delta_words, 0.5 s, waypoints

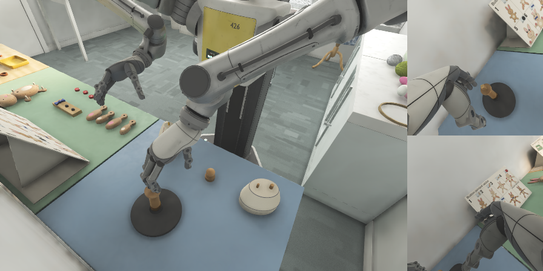R -228 351 529, 15 43 -89, -99 7 -14, 104, tips 9 -10 133, 25 112 135, 7 113 135, -11 113 131. L -60 422 315, 5 100 -2, 82 -3 58, 76, tips 11 -5 134, 25 -98 135, 7 -97 136, -11 -98 131. Base. Camera 602, 4 68 73, 100 -5 0

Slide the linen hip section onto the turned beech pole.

R right 0 tipaway 0 L right 141 down 12 away 30 tipnear 10 ccw 35 tipright 9 open 27t498514500i500485499m500485499r500486500 B500500500
